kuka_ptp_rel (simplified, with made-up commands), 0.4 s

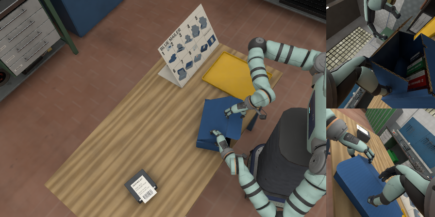R joints 95 36 -70 123 91 -116 132, 428 23 190, 5 1 -100, 98 19 5, 54, tips 13 6 104, 18 73 105, 3 73 105. L joints 25 49 -22 119 70 -34 -7, 506 126 124, 49 -42 -76, -42 65 -63, 44, tips 12 -10 104, 18 -69 105, 3 -66 105. Torso joints 217. Base. Camera 497 679 1423, 20 -45 -87, -96 -25 -10

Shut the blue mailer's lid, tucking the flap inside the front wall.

R: PTP_REL {A1 -1.09, A2 -1.97, A3 -6.98, A4 5.83, A5 -13.64, A6 -6.65, A7 11.05}
R: GRIP(54.5)
L: PTP_REL {A1 -0.03, A2 0.08, A3 0.00, A4 -0.03, A5 0.12, A6 0.12, A7 -0.12}
L: GRIP(42.5)
